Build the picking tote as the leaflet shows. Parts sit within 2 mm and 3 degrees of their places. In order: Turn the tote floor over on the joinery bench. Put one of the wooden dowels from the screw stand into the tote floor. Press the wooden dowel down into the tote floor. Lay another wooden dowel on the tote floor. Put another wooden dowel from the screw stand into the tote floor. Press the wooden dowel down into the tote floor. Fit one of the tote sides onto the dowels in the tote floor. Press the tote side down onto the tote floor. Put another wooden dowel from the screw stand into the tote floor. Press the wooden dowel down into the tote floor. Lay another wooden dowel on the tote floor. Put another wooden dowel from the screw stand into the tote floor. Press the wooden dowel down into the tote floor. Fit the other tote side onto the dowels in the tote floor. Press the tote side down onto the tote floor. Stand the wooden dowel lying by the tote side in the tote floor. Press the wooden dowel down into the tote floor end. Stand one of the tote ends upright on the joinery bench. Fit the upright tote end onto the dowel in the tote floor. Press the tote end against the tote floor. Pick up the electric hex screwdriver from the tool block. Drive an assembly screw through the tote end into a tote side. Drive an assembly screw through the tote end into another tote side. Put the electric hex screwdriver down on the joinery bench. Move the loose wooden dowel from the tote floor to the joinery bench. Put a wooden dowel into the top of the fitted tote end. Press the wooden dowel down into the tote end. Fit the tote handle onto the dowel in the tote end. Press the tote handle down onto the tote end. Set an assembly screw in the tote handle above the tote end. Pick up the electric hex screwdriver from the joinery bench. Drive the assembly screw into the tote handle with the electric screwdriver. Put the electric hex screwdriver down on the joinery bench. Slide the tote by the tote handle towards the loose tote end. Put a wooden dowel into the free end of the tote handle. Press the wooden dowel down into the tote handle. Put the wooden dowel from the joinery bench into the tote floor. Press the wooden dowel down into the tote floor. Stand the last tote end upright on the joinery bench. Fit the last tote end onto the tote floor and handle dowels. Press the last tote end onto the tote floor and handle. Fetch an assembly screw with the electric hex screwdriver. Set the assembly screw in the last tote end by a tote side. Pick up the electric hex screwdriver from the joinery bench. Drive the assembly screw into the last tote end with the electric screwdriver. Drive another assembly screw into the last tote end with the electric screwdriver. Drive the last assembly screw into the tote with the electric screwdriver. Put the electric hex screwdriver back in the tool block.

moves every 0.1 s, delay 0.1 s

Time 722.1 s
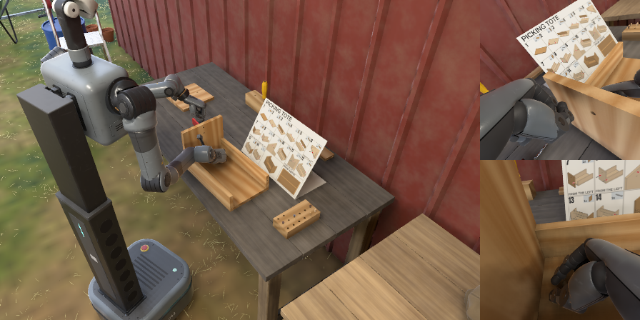C541 R465811610463575555591519536000t517536624i524557625m506544575r487540566e424741498 L449772631505597476401501483000t537437602i525457565m506460565r487463560e335729620

R505500491498500498500
R506499491498500498500
R506499491497500498500
R506500491497500498500
R506500491498500498500
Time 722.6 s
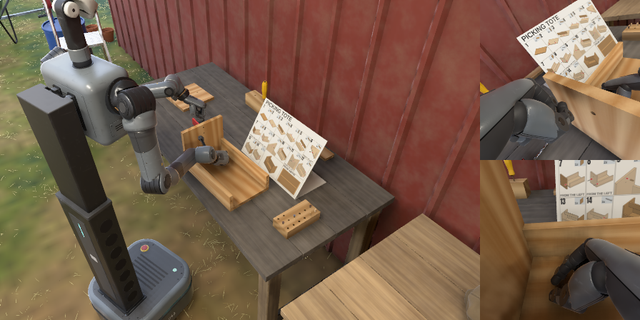C541 R468811604466579551592517535000t517536624i524557625m506544575r487540566e425740495 L449772631505597476401501483000t537437602i525457565m506460565r487463560e336729620

R506499491498500499500
R506499491497500499500
R506500491497500498500
R505499493497500497500
R501492497495500496500
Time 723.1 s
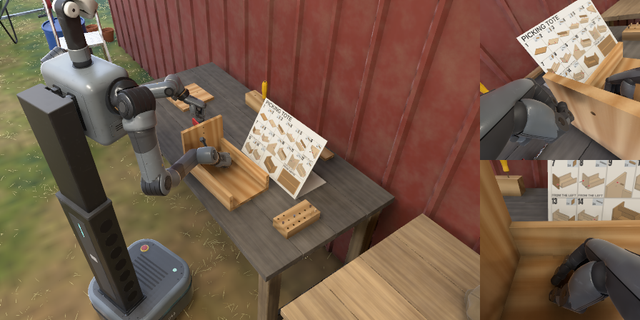C541 R471811599469582547592515535000t517536624i524557625m506544575r487540566e426739492 L449772631505597476401501483000t537437602i525457565m506460565r487463560e335729620

R497485502493499495500
R494483504492499494500
R495484504492500494500
R497490502
R499496501498500499500
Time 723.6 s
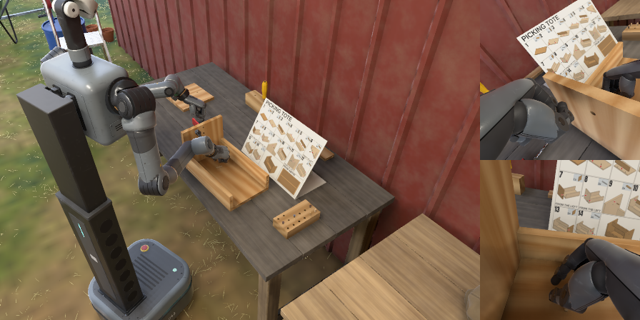C541 R470803600477590536594511534000t517536624i524557625m506544575r487540566e424739493 L449772631505597476401501483000t537437602i525457565m506460565r487463560e336729620

hold
hold
R501500500499493498500t500498500i500502500
R502500499499486495500t500492500i501507500
R502500498498483494500t500487500i501513500
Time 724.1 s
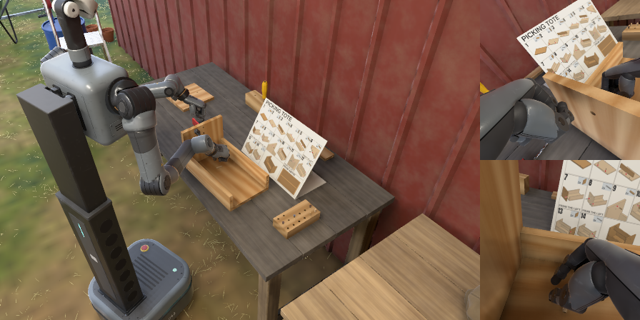C541 R470803600477592533591509540000t517535624i524558625m506544575r487540566e425739493 L449772631505597476401501483000t537437602i525457565m506460565r487463560e336729620

R502499498498483495500t500485500i501515500
R503499499498483495500
R502499499498483494500
R502499499498483494500
R502499499498483495500
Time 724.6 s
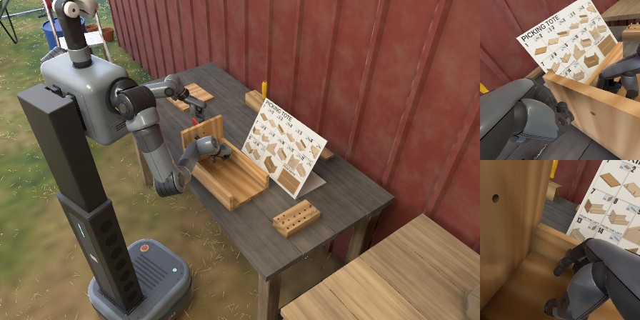C541 R471803599479595522574501567024t517519624i526574625m506544575r487540566e438735488 L449772631505597476401501483000t537437602i525457565m506460565r487463560e335729620

R502500499498483495500
R502500499498483494500
R502499499498483495500
R501499498498483495500
R501499498498484494500
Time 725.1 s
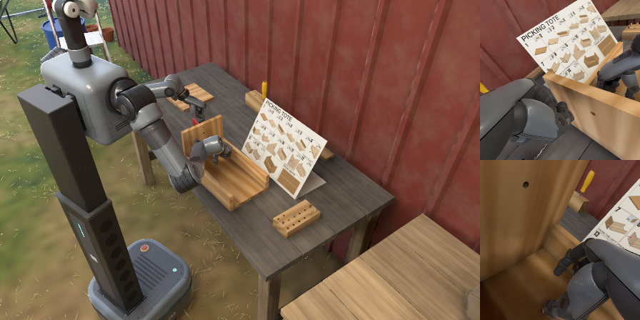C541 R473803598483598512549498587024t517519624i526574625m506544575r487540566e453728487 L449772631505597476401501483000t537437602i525457565m506460565r487463560e335729620

R501499499498483494500
R502499499498483495500
R502499499498483495500
R502500498498483495500
R501500498498484495500
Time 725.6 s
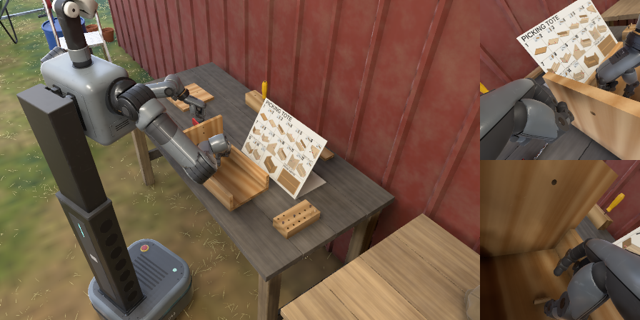C541 R474803596492600504518497598024t517519624i526574625m506544575r487540566e467719489 L449772631505597476401501483000t537437602i525457565m506460565r487463560e335729620

R501499498498484494500
R501499499498484495500
R501500499498490497500
hold
hold
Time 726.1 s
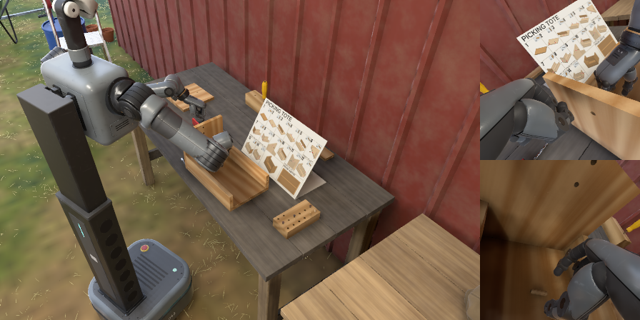C541 R475803595500600500493500600024t517519624i526574625m506544575r487540566e476710494 L449772631505597476401501483000t537437602i525457565m506460565r487463560e335729620

R500499500
hold
Rt500496500i500504501
Rt500487501i501514502
Rt500477500i502524500
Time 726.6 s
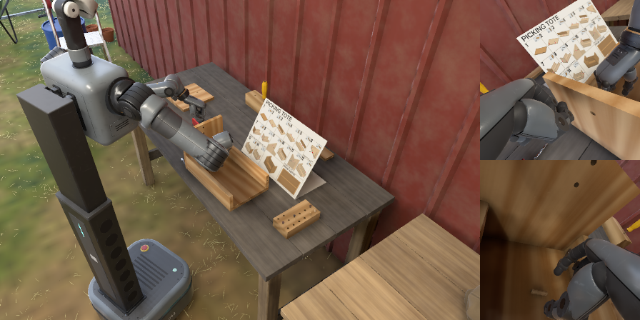C541 R475803595500600500493500600028t517517624i526577626m506544575r487540566e476710494 L449772631505597476401501483000t537437602i525457565m506460565r487463560e335729620

Rt500474498i502525498
Rt500481497
hold
hold
Ri500501500
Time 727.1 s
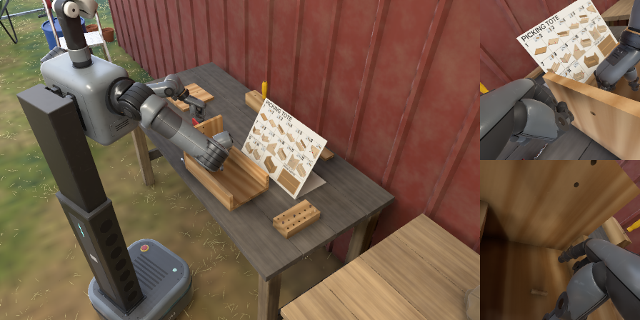C541 R475803595500600500493500600070t517488622i529605624m506544575r487540566e476710494 L449772631505597476401501483000t537437602i525457565m506460565r487463560e336729620

Rt500502501i499493501
R500503500t500508501i499487501
R500506500t500511501i499486499
R499505500t500511501i499488494
Rt500510497i499488487
Rt500512490i499488486
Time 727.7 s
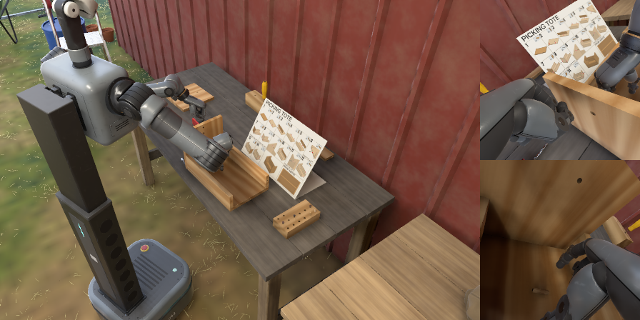C541 R475805596500600500493500600051t517498623i527588623m506544575r487540566e476711495 L449772631505597476401501483000t537437602i525457565m506460565r487463560e335729620

Rt500513485i499490491
Rt500511487i499490496
Rt500510493i499490499
Rt500510498i499495500
Rt500512499i499495500
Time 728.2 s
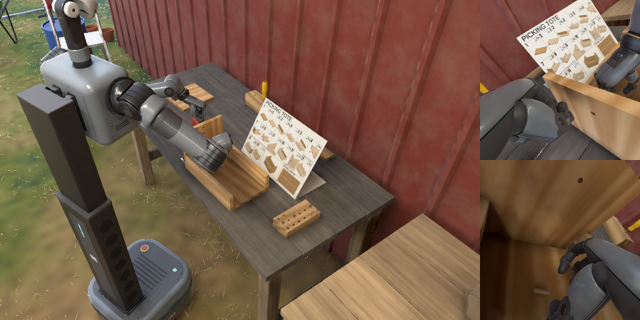C541 R474805595500600500493500600023t517517608i526570609m506544575r487540566e476711495 L449772631505597476401501483000t537437602i525457565m506460565r487463560e335729620

Rt500509500i499496500
Rt501497499i500497499m500500499
Rt500495500i500498500
Rt500499500
hold
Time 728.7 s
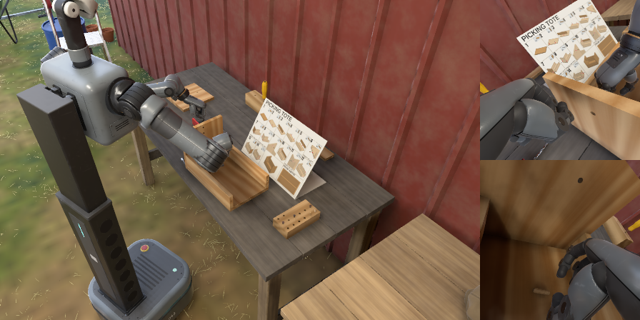C541 R474805595500600500493500600014t517524607i526564609m506544575r487540566e476711495 L449772631505597476401501483000t537437602i525457565m506460565r487463560e335729620

Rt500504500
Rt500501500i500499500
Rt501503499i500497499m500500499r500500499
Rt500502500i500500499m500500501r500500501
Rt500503499i500498499m500499500r500500499
Rt499501500i500502500m500500501r500500501
Rt500501500i500501501
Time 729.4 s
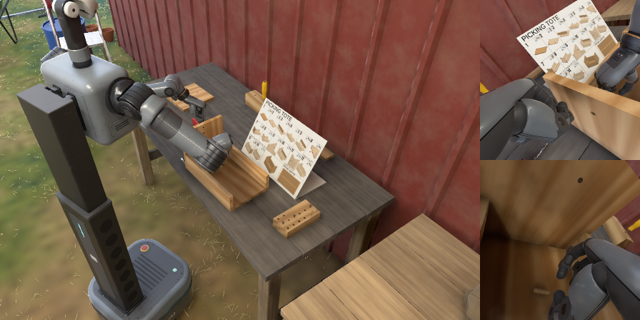C541 R474805595500600500493500600007t517529607i525562608m506543575r487540566e476711495 L449772631505597476401501483000t537437602i525457565m506460565r487463560e335729620

hold
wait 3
R498507499
R496514498500499500500
R495515497
R496513498500499500500
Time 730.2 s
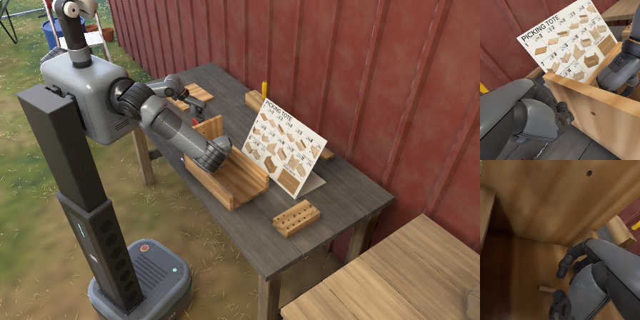C541 R473809595500600500493500600008t517529607i525563609m506544575r487540567e475713495 L449772631505597476401501483000t537437602i525457565m506460565r487463560e335729620

R498511499
R499509500
R500508500
R500507499
R500504500
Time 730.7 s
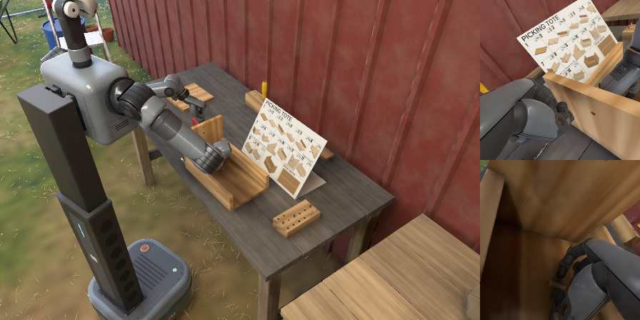C541 R473814594500600500492500600008t517529607i525563609m506544575r487540567e473715497 L449772631505597476401501483000t537437602i525457565m506460565r487463560e335729620

hold
hold
Rt500502500i500497500
Rt500504500i500495500
Rt500504500i500495500
Rt500503500i500495500
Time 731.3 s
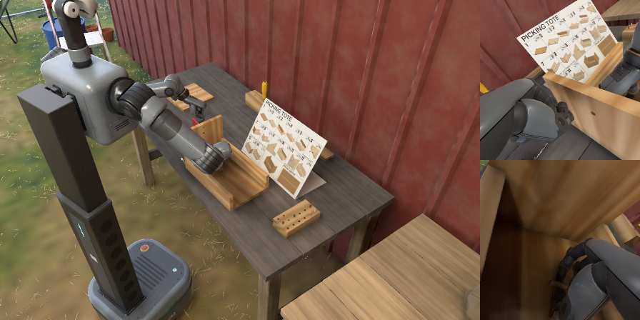C541 R473815594500600500492500600003t517532607i525559609m506544575r487540567e472716497 L449772631505597476401501483000t537437602i525457565m506460565r487463560e335729620

Rt500502500i500495500
Rt500503500i500495500
Rt500503500i500495500
Rt500504500
Rt500501499i500498498m500500499r500500499
